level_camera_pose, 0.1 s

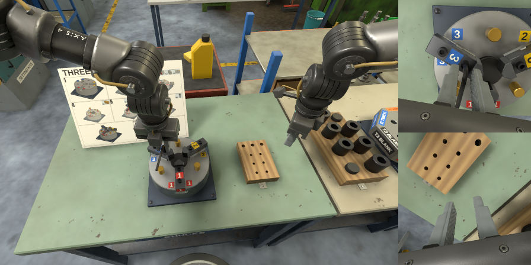R 278 476 355, 0 100 0, 50 0 87, 26. L -111 499 338, 0 100 6, 100 1 -9, 18. Base. Camera 647, 0 78 62, 100 0 0
R569619339500600500550500587026 L472625334500600506600501491018 B500500500

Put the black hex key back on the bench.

hold
